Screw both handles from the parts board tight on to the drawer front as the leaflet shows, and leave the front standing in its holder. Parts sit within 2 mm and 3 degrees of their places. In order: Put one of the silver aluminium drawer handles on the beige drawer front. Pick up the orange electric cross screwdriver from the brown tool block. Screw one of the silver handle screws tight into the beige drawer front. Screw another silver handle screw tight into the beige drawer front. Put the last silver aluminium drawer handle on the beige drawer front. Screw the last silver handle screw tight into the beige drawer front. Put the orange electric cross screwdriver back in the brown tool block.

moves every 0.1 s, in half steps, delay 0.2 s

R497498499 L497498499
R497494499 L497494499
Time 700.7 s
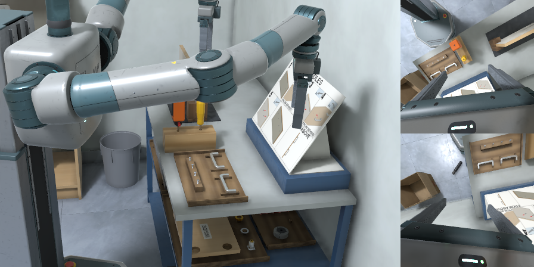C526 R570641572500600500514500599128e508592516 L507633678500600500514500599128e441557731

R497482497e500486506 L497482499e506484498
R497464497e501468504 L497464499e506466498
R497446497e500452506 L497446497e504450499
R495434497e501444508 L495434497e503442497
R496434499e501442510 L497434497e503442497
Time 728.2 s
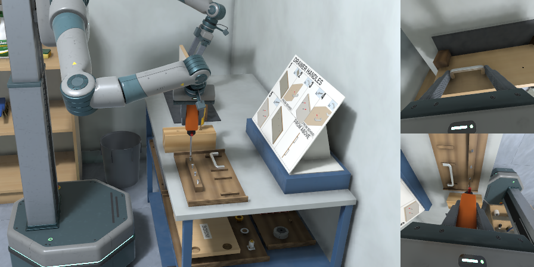C526 R497680637495587549400500490041e418633583 L491687811458590491520499402105e449604861

hold
hold
hold
R498496501
R498486501
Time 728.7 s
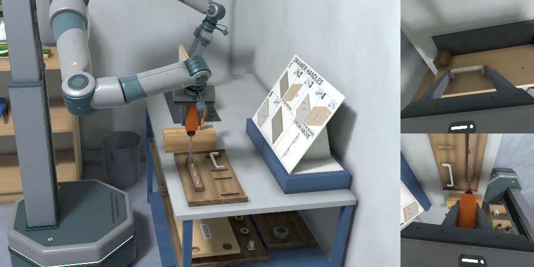C526 R497680637495587549400500490041e419633583 L491687810458590491520499402105e449604861

R496474501
R496460501
R494460502
R496468501
R496480501
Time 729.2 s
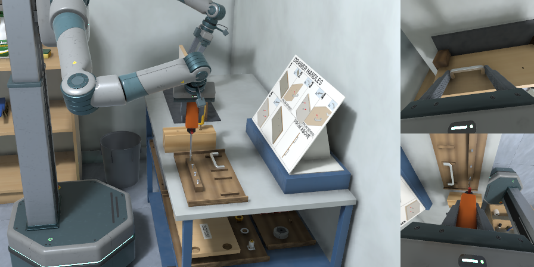C526 R497675637495587549400500490041e419631582 L491687810458590491520500402105e449604861

hold
hold
hold
hold
hold
R492488509500496500500 L497498503
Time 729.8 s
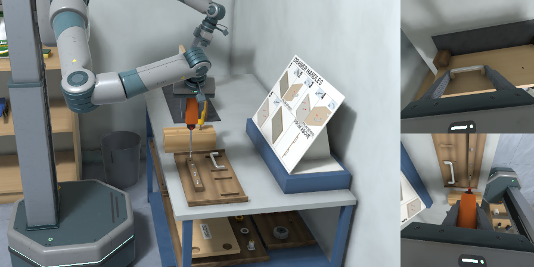C526 R497673637495587549400500490041e419630582 L491687810458590491520499402105e449604861

R484480522500492500500 L499498503
R472464543499486498500
R460450564501480497500 L501498502
R448438585501474497500 L499498503
R442432599502472499500 L496498501
R441430610502472499500 L494498502
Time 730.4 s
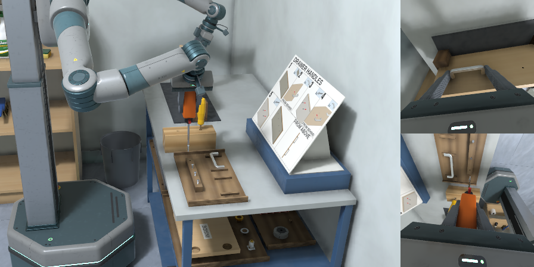C526 R492668645492587548402501482041e421629582 L491687810458590491520499402105e449605860

R443432614504472499500e561490520
R447438621504474499500e573498529
R453446625504478501500 L496498501
R459456631504484499500e593524558
R465464636504488499500e598524569
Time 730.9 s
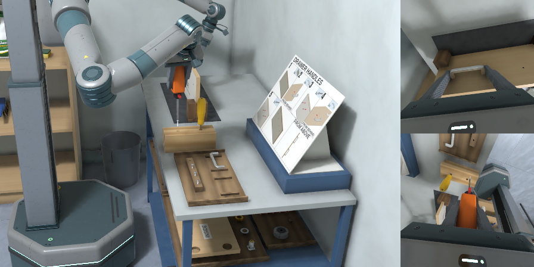C526 R481655669483587546407502462041e434628587 L491687811458590491520499402105e449605861

R470474638e601532583
R475484641502496499500e604542599
R482496643501500497500
R486504644499504496500e598530611
R490514642500506494500e586520609
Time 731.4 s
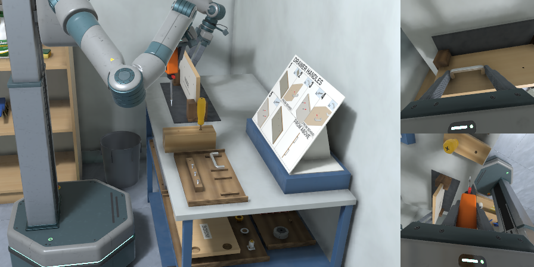C526 R474649697480587546410503456041e455635604 L491687811458590491520499402105e449604861

R492520642499508492500e577524614
R491528640499510490500
R491534638500512487500
R490540636499512485500
R487544635501512483500
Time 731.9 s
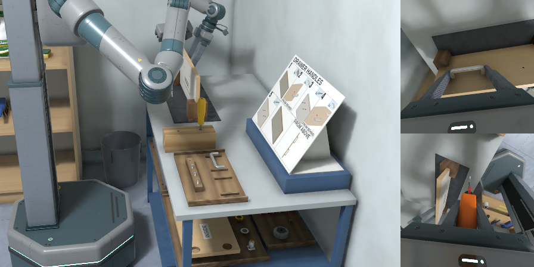C526 R473654727487588545409507460041e471641629 L491687811458590491520499402105e449604861

R485546633502512480500
R482550630503510478500
R475552628504508473500e493558626
R469554624505506471500
R460554621508506468500
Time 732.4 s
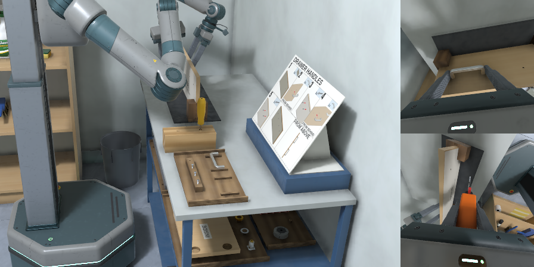C526 R470665755503589546407519468041e475652657 L491687811458590491520499402105e449604861

R454552616511502463500
R447548608514500460500
R441544597517498456500
R438540586519496456500
R436534574523494455500e426566533
